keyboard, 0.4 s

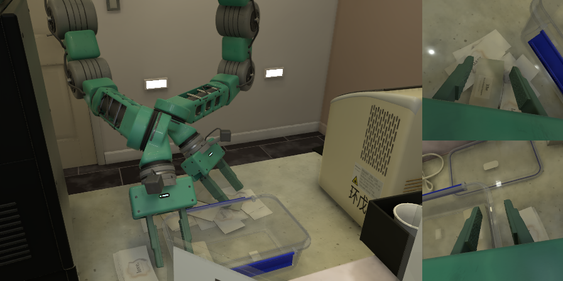R -60 448 442, 23 73 -64, -94 0 -34, 42. L 54 483 690, 62 73 -28, -41 0 -91, 68. Base. Camera 510, 0 44 90, 100 0 0

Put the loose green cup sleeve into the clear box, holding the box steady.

L> f1 w1
